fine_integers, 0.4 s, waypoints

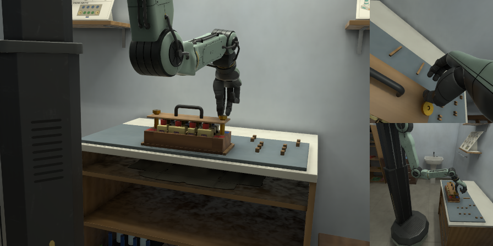R 556 269 131, 0 0 -100, 81 59 0, 39, tips 20 32 147, 31 90 150, 8 89 149, -13 48 79. Base. Camera -251 -663 327, 56 80 -19, 82 -57 3
55629,26929,13087,14269,27983,-26,3885,2014,3157,14741,3096,8962,14963,844,8942,14943,-1326,4806,7936,0,0,0

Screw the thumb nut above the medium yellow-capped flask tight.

56607,24070,13190,14198,28024,56,4702,1914,2357,14841,3093,8966,14961,847,8936,14947,-1327,4807,7861,6,0,-9
